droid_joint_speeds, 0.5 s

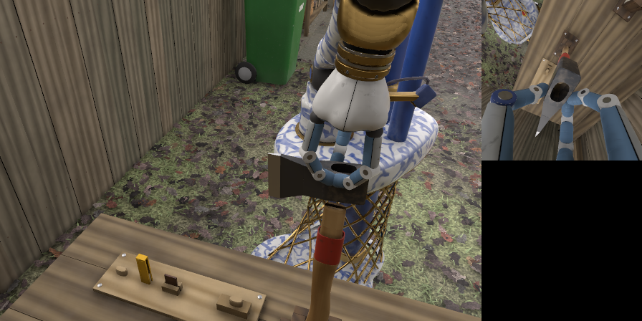R joints -47 36 -16 48 5 98 6, 486 325 1126, 3 -8 -100, 88 47 -2, 20, tips 0 -29 145, 9 11 140, -1 11 141. Torso joints 492. Base. Camera 854 565 1441, -54 -62 -57, -75 66 -1

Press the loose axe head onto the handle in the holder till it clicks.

[-0.05, -0.01, -0.04, 0.11, -0.04, -0.08, 0.14, 0.85, 0.000, 0.000, 0.000, 0.000, 0.000, 0.000, 0.000, 0.000, 0.000, 0.000, 0.000, 0.000, 0.000]
